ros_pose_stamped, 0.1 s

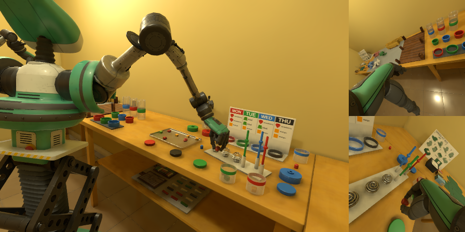R 155 -688 90, 0 0 -100, -42 -91 -1, 8, tips 16 30 124, 15 61 125, 7 45 63, -10 42 56, -22 41 51. L 378 382 340, 0 0 -100, -100 0 0, 96, tips 15 12 123, 21 -106 124, 4 -106 125, -13 -107 122, -28 -104 102. Base. Camera -580 -591 408, 96 13 -25, 15 -99 5
right_pose: {position: {x: 0.1547, y: -0.6878, z: 0.0898}, orientation: {x: -0.977, y: 0.213, z: -0.002, w: 0.002}}
right_gripper: {position: 0.0076}
right_thumb: {thumb_x: 0.0156, thumb_y: 0.0301, thumb_z: 0.1239}
right_index: {index_x: 0.0155, index_y: 0.0607, index_z: 0.1253}
right_middle: {middle_x: 0.0068, middle_y: 0.0448, middle_z: 0.0626}
right_ring: {ring_x: -0.0104, ring_y: 0.0424, ring_z: 0.0559}
right_little: {little_x: -0.0217, little_y: 0.0414, little_z: 0.0509}
left_pose: {position: {x: 0.3782, y: 0.3817, z: 0.3402}, orientation: {x: 0.707, y: -0.707, z: 0.000, w: 0.000}}
left_gripper: {position: 0.0960}
left_thumb: {thumb_x: 0.0150, thumb_y: 0.0120, thumb_z: 0.1231}
left_index: {index_x: 0.0211, index_y: -0.1057, index_z: 0.1242}
left_middle: {middle_x: 0.0040, middle_y: -0.1062, middle_z: 0.1253}
left_ring: {ring_x: -0.0125, ring_y: -0.1069, ring_z: 0.1215}
left_little: {little_x: -0.0281, little_y: -0.1044, little_z: 0.1022}
base: {forward: 0.0000, left: 0.0000, turn_left: 0.000}

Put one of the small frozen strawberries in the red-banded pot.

right_pose: {position: {x: 0.1144, y: -0.7240, z: 0.0905}, orientation: {x: -0.978, y: 0.208, z: 0.000, w: -0.001}}
right_gripper: {position: 0.0000}
right_thumb: {thumb_x: 0.0170, thumb_y: 0.0409, thumb_z: 0.1210}
right_index: {index_x: 0.0170, index_y: 0.0507, index_z: 0.1221}
right_middle: {middle_x: 0.0067, middle_y: 0.0448, middle_z: 0.0625}
right_ring: {ring_x: -0.0106, ring_y: 0.0426, ring_z: 0.0556}
right_little: {little_x: -0.0213, little_y: 0.0413, little_z: 0.0509}
left_pose: {position: {x: 0.3783, y: 0.3817, z: 0.3401}, orientation: {x: 0.707, y: -0.707, z: 0.000, w: 0.000}}
base: {forward: -0.0001, left: -0.0001, turn_left: 0.000}
